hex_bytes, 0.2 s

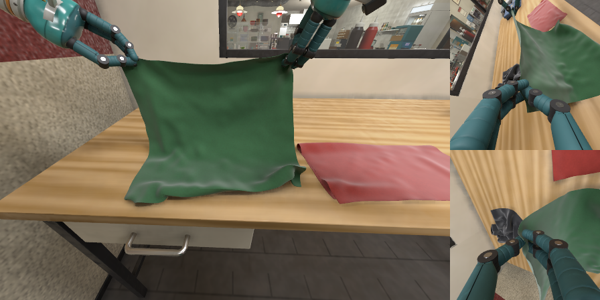R 150 26 395, -18 86 47, -14 46 -88, 0, tips 0 -7 146, 12 4 147, -12 4 149. L -217 26 399, 78 55 30, -18 65 -74, 0, tips 0 3 146, 12 -2 147, -12 -5 147. Base. Head 0 35. Camera 1060, 0 57 82, 100 0 0

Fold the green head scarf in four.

8217A59088157DF7E1FFF8008008008008008008008008007227E98AC7EC7E2800FF4800800800800800800800800800800800800800800
